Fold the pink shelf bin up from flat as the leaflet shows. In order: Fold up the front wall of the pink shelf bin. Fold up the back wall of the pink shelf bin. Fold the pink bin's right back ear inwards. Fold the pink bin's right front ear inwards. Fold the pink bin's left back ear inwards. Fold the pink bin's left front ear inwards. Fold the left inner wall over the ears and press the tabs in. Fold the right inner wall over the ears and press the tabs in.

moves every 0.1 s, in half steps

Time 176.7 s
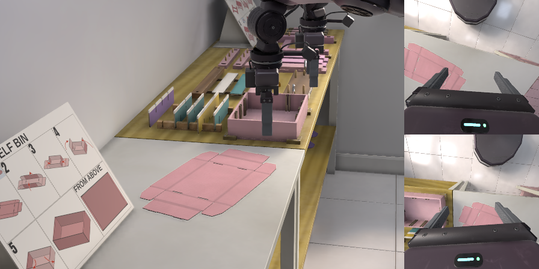C522 R567635672500600500492500400110e629541706 L530634588500600500492500400110e566551525

R503498498 L503498498
B502501497
B508503490
B517505481
B525507472
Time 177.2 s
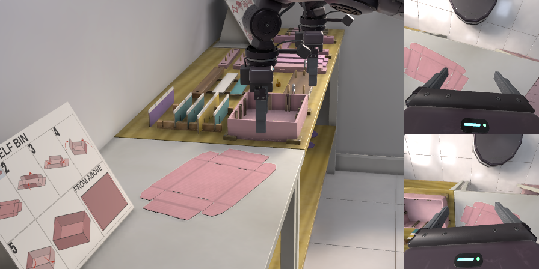C522 R566634674500600500488500401110e629541706 L526634592500600500488500401110e561551527

B532510464
B538512457
B543512451
B546512448
B547513446
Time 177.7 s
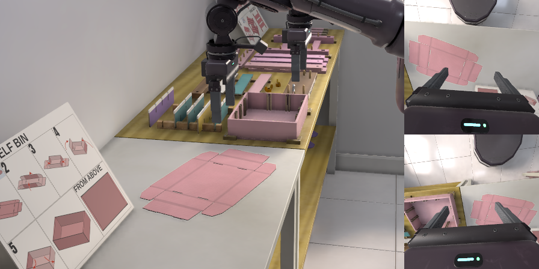C522 R559635686500600500470500404110e628541706 L506634612500600500470500405110e530551541

B546513446
B545512448
B542512452
B538511457
B532509463
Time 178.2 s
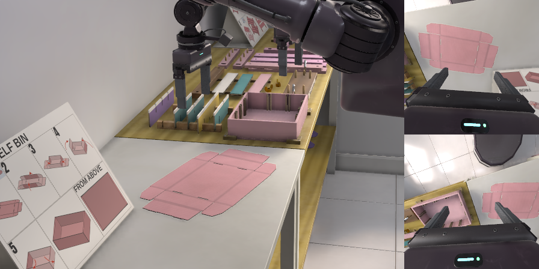C522 R556635699500600500453500412110e627542706 L489634637500600499453500412110e499550563

B525507471
B517506480
B508503490
hold
hold
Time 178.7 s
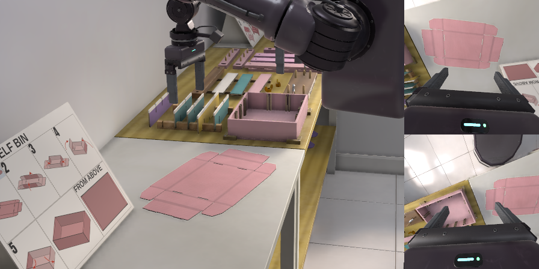C522 R556635703500600500449500414110e627542706 L486634644500600500449500414110e490550571

hold
hold
hold
hold
hold
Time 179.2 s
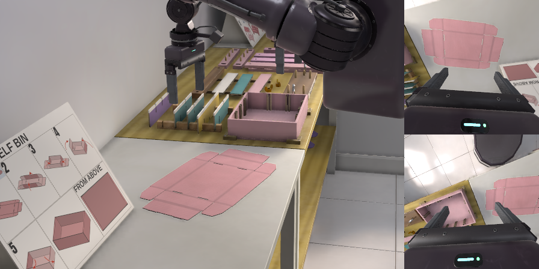C522 R555635703500600500449500414110e627541706 L486634644500600499449500414110e490551571

hold
hold
R502498499
R504498502
R506500505
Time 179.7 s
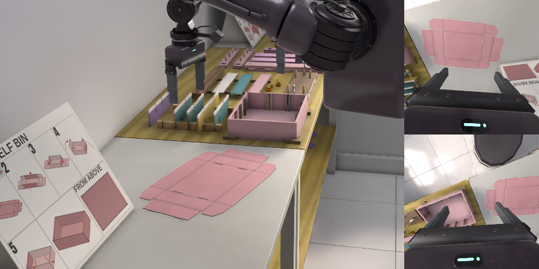C522 R556635703500600500449500414110e627542706 L486634644500600500449500414110e490551571

R510500510500502503500e512502499
R515500513501502504500e519504498
R518502514499502506500e522508498
R521504514e526512500
R521508514499502506500e527516499 L500500497
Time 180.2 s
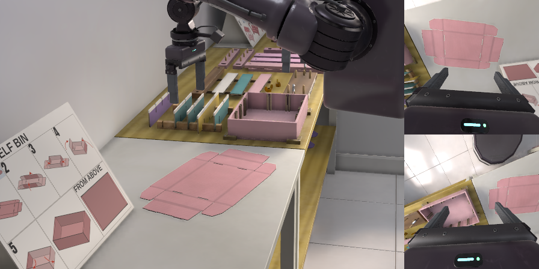C522 R560636707497600499448497415110e634544706 L486634644500600500449500414110e490551571

R521510514498500507500e532520498
R521514511496498508500e534524499
R519518505495498509500e533530500
R517522499493496508500
R514526492493494508500
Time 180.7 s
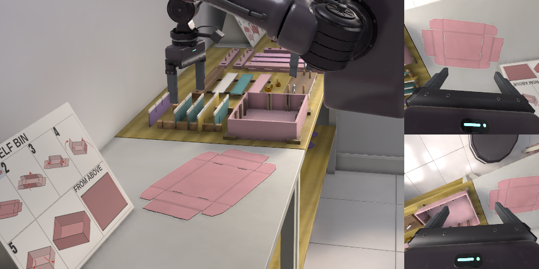C522 R565642710488599493450488414110e644553705 L486634644500600500449500414110e490551571

R508530484493492511500e525550503
R502532476491488512500e521554504
R494534466491484512500e515558506
R485536458490482513500e509562508
R476536450490478513500e500568513
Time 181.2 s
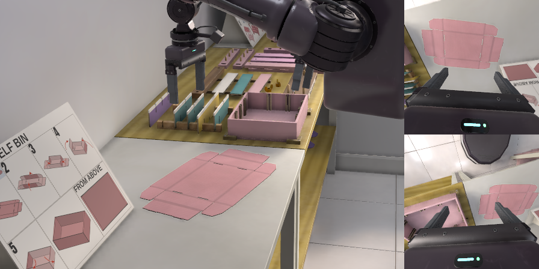C522 R563652702478596482465475410110e650567706 L486634644500600500449500414110e490551571

R471532444493474513500e488570514
R465530436494470512500e481568512
R460526429495468514500e471562515
R461524427495466514500e462552517
R459518428498462514500e452544517
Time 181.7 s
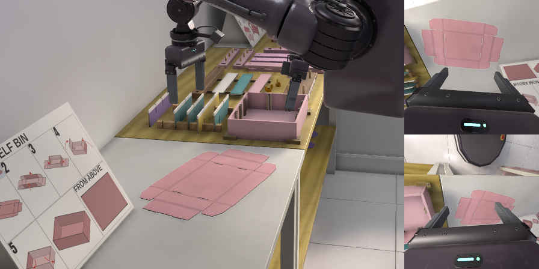C522 R552660684474592470497468405110e644583710 L486634644500600500449500414110e490550571

R461514427501458512500e445540517
R466512427504458512500e441530515
R470510432506458511500e438518515
R477508437507458509500e434512513
R483508445512458509500e436502512
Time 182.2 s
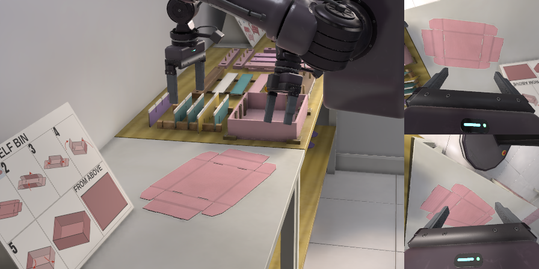C522 R543663666479591465539475411110e629589714 L486634644500600500449500414110e490551571

R487510454513460507500e439498509
R491508462513462507500e439490507
R497508470514464505500e446484506
R500508480515466503500e447480503
R500508487517468502500e448476502
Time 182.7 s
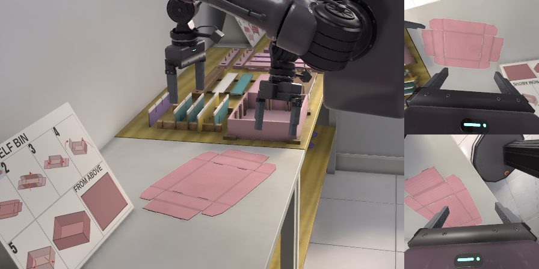C522 R541666659486595472569489428110e614586716 L486634644500600500449500414110e490551571

R502506493517472502500e454476500
R503506498516474501500e463474501
R504506502513478500500
R504504505513482500500e473482498
R505502504511486501500e475476497
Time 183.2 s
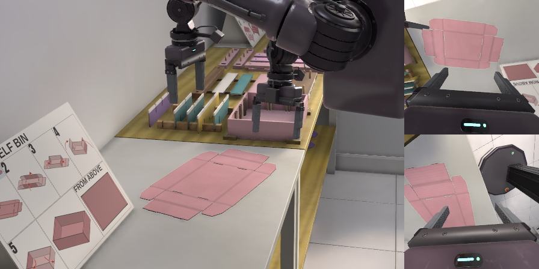C522 R542668659490598482583498444110e604580716 L486634644500600500449500414110e490551571

R502500503508488501500
R502502503504492499500
R501500502503496500500
hold
hold
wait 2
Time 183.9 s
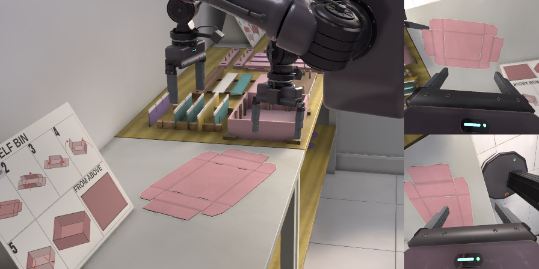C522 R542668660491598485586500448110e602578716 L486634644500600500449500414110e490551571

R502498496
R502498493
hold
R500498497
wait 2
R496504485503502498460e472494494 L505520496507514502460e495502491
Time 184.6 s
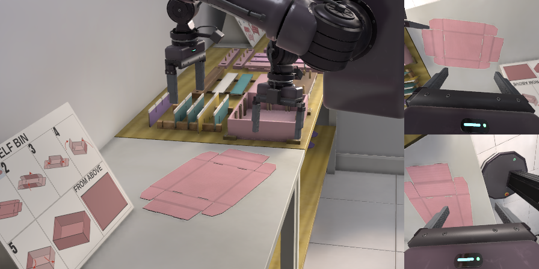C522 R542668660491598485585500448110e602578716 L486635644500600500447500415110e490551571

R492508473505502496460 L509542495512528503460e488510479
R490510467505502496460 L509550493515532503460
R490510467503504498500 L509548495515534503500
R489510470503504498500 L512548499514534505460
R491510472504502499460 L514548499514532505460
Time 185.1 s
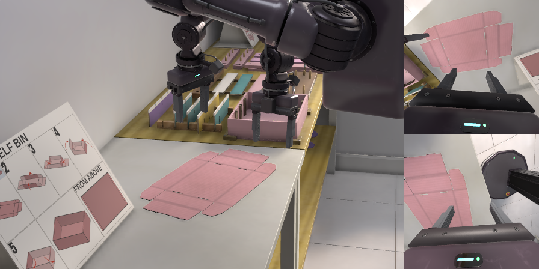C522 R539671652493599489584499446077e589578713 L489649644499599514423508436063e486555564

R491512472504502499460 L513548497515532503460
R491514469503504498460 L510548497515532503460
R489514470505504496460 L510548497515532503460e491522482
R489516473505502496460 L510548497515532503500
R492518473503502498500 L512548499515532503500
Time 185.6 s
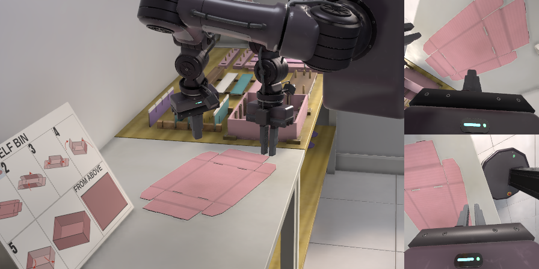C522 R535676644496600493582499443005e577581707 L492663643502596527407512464000e483562558

R493520478504504499500 L512548499514532505500
R491520479504504499500 L510546500514534505500
R491522479503502498500 L510548500515534503500
R492524481503502498500 L508550501515532503500e496530495
R492524481503504498500e470510475 L510548503515532503500
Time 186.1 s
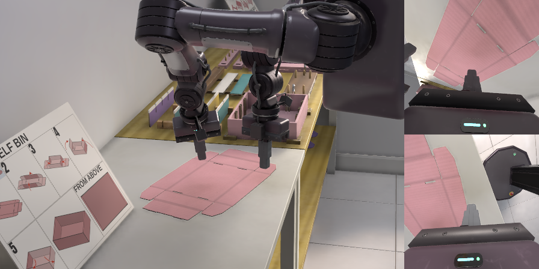C522 R533682639498600496581499441000e568586701 L494677644510592539401512497000e481570554

R491524482503504498500 L508546504514532505500
R492524483504502499500 L508548504514532505500
R492524483504502499500 L509548505515534503500e499556496
R492524483503504498500 L508546507515534503500e501558492
R493522485505504496500 L504542505516532505500e503544500
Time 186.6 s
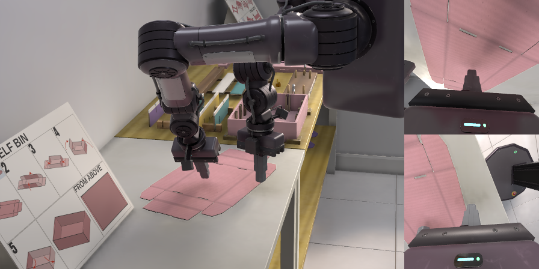C522 R530689634501600500579500438000e561589694 L496690645521586546405507530000e481582554

R496518488 L505534506515532506500e504532505
R498512491503502498500 L505526504514532505500e504530505
R501508494503504498500 L505516504512530503500e504528502
R499504496 L502516503507518502500
L502516503501506502500
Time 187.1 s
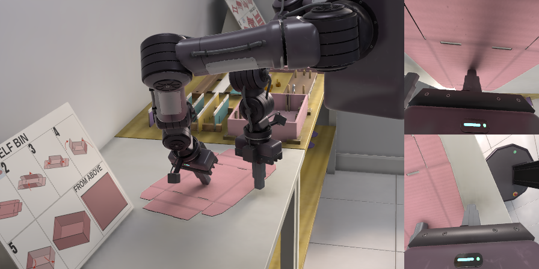C522 R529692632502600503577500437000e557592689 L496693646530581550415500552000e481588553

R501500504500500500500
hold
R500502503 L503516500
R494514502 L506518495
R490524503 L510520487
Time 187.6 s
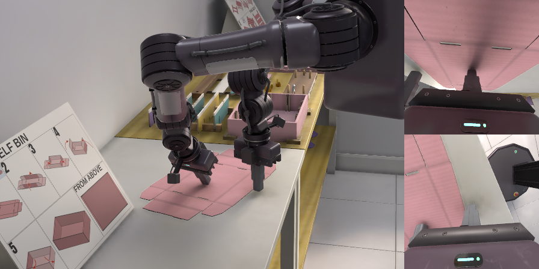C522 R528694632503600503577500436000e557593689 L496693646530581550415499552000e481588553

R489518506
R491504505
R486504508501502502500
R483502511498502504500
R487498510487502513500
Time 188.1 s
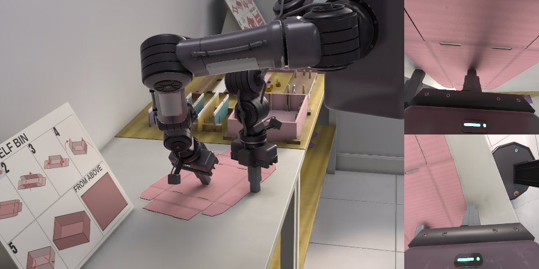C522 R527695633502600500577498437000e557594689 L496693646529581551415498552000e481588552

R491492507477502523500
R489484509472502526500
R485478509472500526500
R481472512476490524500e569488550
R477468516479482522500e559480540
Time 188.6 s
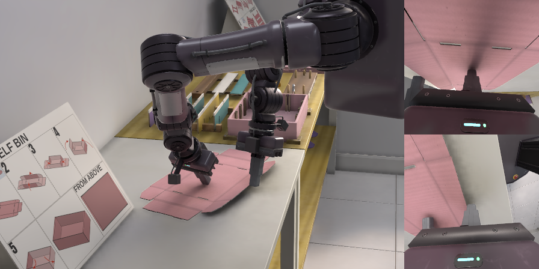C522 R526692633484596476580498440000e576593705 L496693646529581551415497552000e481588552

R468468520479486519500e553484532
R461468525481492518500e543488522
R451472531488496514500
R446482535496500508500
R451500531500502503500
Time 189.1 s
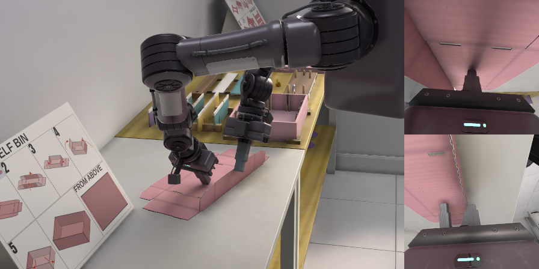C522 R515684640476588460585500448000e585590710 L496693646529581551415498552000e481588552

R454512526
R462522522 L510520487
R471530518
R480530513
R485530509
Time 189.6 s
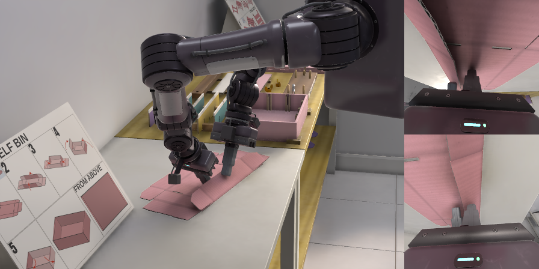C522 R508689644476588459586499448000e581592708 L496693646528581551414497552000e481588552

R488530507
R491528507
hold
R494518505
R502498499e498492501
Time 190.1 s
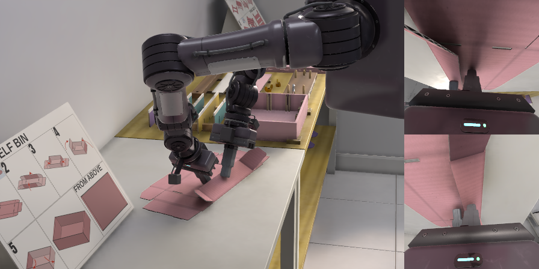C522 R508690645476588460585500448000e580593707 L496693646528581552414497552000e481588552

R514476492
R532466480
R545466473503500500500
R540462477516498501500
R517456489530498502500
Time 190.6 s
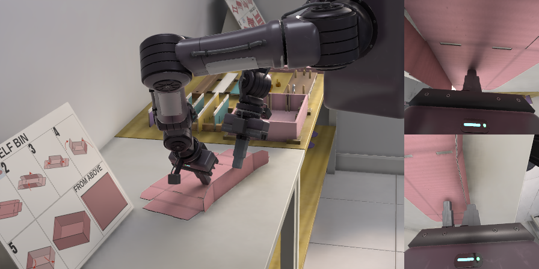C522 R516681640475591468585505448000e583588710 L496693646529581551415498552000e481588552

R471470515530498502500
R429488540524498502500e442472471
R412494550521498501500e441476467
R412496553520498502500e447484465
R415502553518498501500e447488460
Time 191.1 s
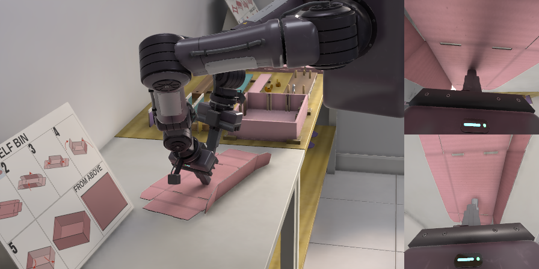C522 R496678652474596488586517452000e570581703 L496693646529581551415498552000e481588552

R416508555521498501500
R419514555521498501500
R419520555520498502500
R423532555520498502500
R430542547520498502500
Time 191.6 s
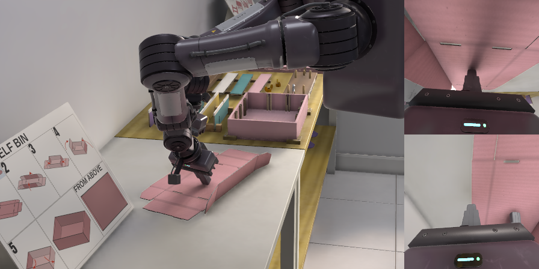C522 R473684668474596506587526458000e555583689 L496693646529581551414498552000e481588552

R450548524520498502500
R474550502520498502500
R492532496512500503500
R500510497
hold
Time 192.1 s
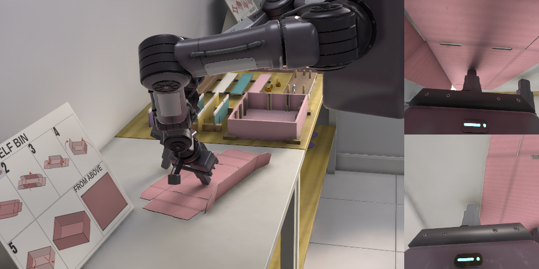C522 R468692669473595516587531462000e549589678 L496693646529581552414498552000e481588552

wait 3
R503500500
R502502503
hold
hold
R503498500
hold
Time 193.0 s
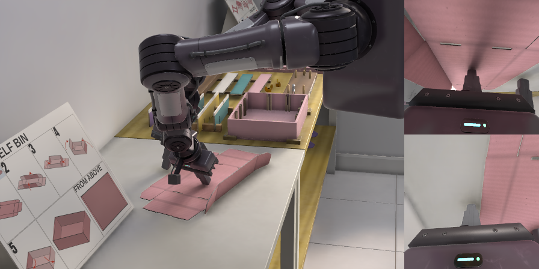C522 R468693670473595516587531462000e549590679 L496693646529581551415498552000e481588552

R505504496 L507520489
R507512489500498500500 L503520490
R510514487 L499520493
R511506491e495500494
R512502493499500498500
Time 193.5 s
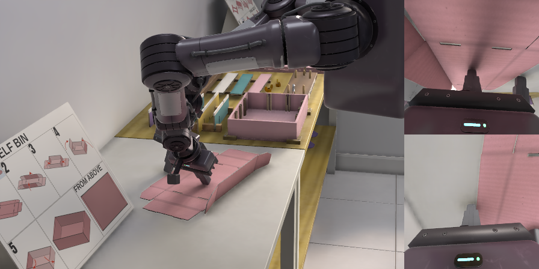C522 R470694667473595516587531462000e549590678 L496693646530581551415499552000e481588552

R512502493
R511498494491496502500
R511494494478492507500
R512488493467488510500
R512484493466486511500
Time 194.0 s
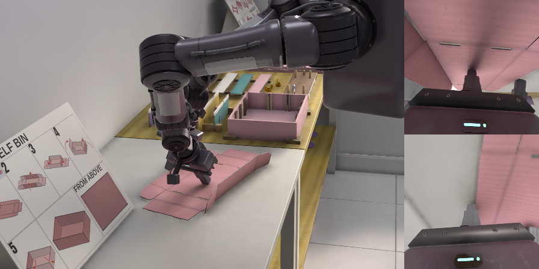C522 R470692667465593498587532462000e555589688 L496693646531581551415499553000e481588552

R515480491467492510500
R521476488472504509500
R529474485472510504500
R535474480468508495500
R542480475467502487500
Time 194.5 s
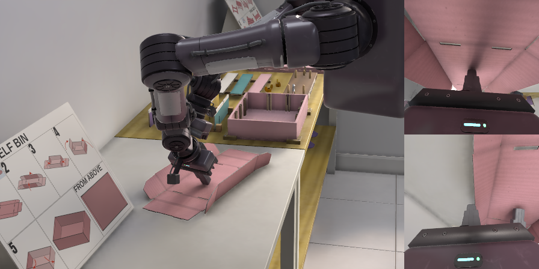C522 R475685664458587475583525449000e567589700 L496693646530581550415499553000e481588552

R549486472473498478500
R554498468482498476500e502492503
R552512470
R544520476
R537530479
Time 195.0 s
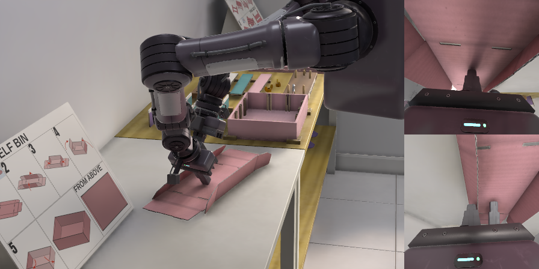C522 R487686657468588465585510448000e572589703 L496693646530581551415499553000e481588552

R529534485
R518534491
R515536493
R514532495
R515528493
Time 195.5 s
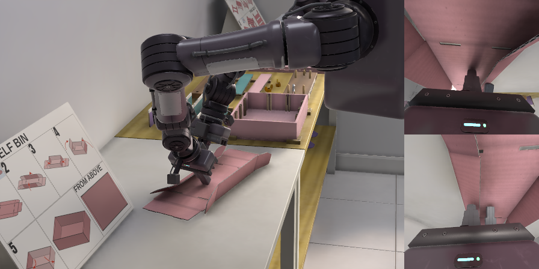C522 R488689656466587465584512448000e573592704 L496693646530581551415499553000e481588552

R515522493
R508508497
R500486503502498499500
R483470511505498506500
R466466521508500514500
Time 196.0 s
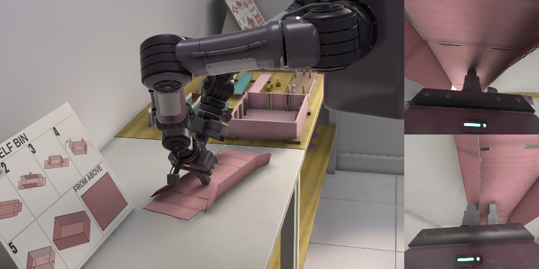C522 R486685658464587467585516449000e573590704 L496693646530581551415499553000e481588552

R464476538507508512500e498488501
R481496560502524503500e504494505
R494506573499534496500
R502510577497538492500
R508510575495538494500
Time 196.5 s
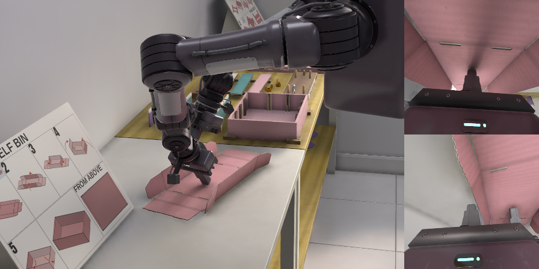C522 R482685675457588479568516429000e577589706 L496693646530581550415499553000e481588552

R518508572495536494500
R525506572497536492500
R533508568497538492500
R528506549496528495500
R514502522498512497500
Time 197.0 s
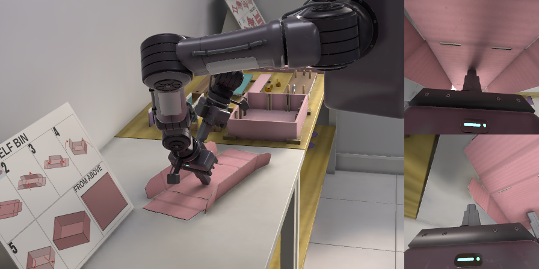C522 R490687692457589488545510411000e586591710 L496693646530581550415499553000e481588552

hold
hold
R499500498
hold
hold
R499500498
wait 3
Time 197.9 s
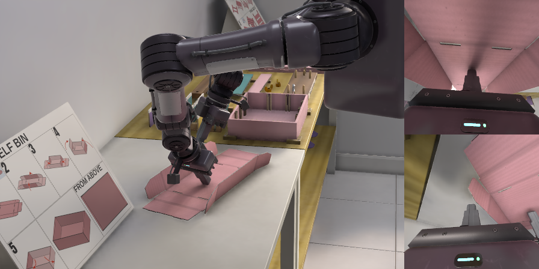C522 R489687692457590488544509411000e586591710 L496693646530581550415499553000e481588552

R539502508500502500500e531490514
R576506510
R583506483
R571506448
R538508425500500500500
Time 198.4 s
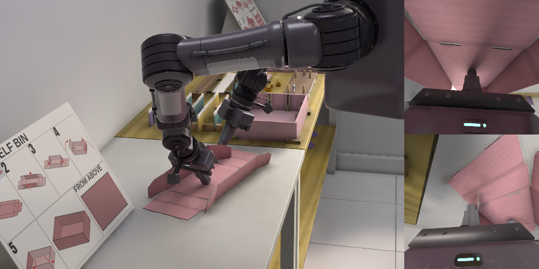C522 R506688686457589489543510410000e599590714 L496693646530581550415499552000e481588552

R503508416
R473510407e444514483
R448512394e422516475
R495500504502502499505 L495500494502500499500 B500500500
hold
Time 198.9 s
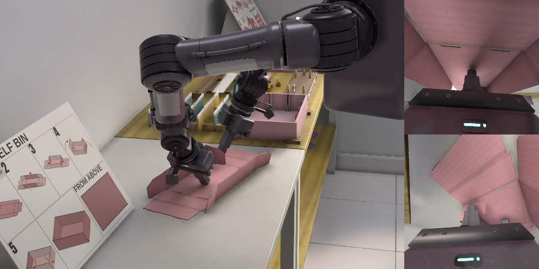C522 R505688680457590493541512409000e596591713 L495693645531581550415500553000e481588552

hold
R503498500
hold
hold
R505500494498496501540 L505510496
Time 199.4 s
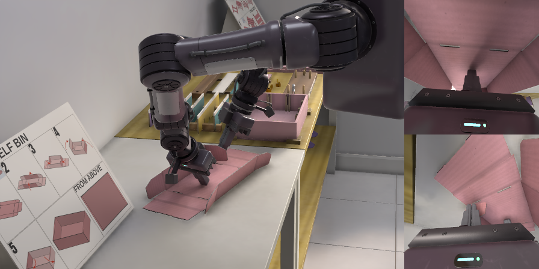C522 R505688681456590492541512410007e597591714 L495693645530581550415499553000e481588552

R510500490496492501540 L506518495
R509502485497494500540
R502502483500498500540
R498504484500500500540 L508518497
R496502485500500500540
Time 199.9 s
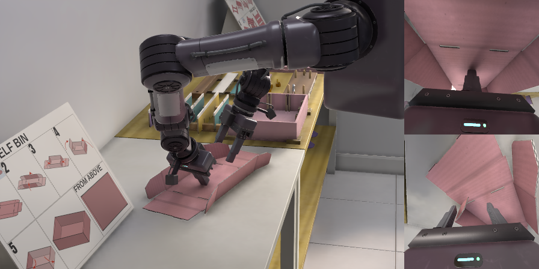C522 R506688677456589489544510411079e597592714 L495693645530581551415498553000e481588551

R498500491500500500528
R500500497
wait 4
R501500502
hold
hold
hold
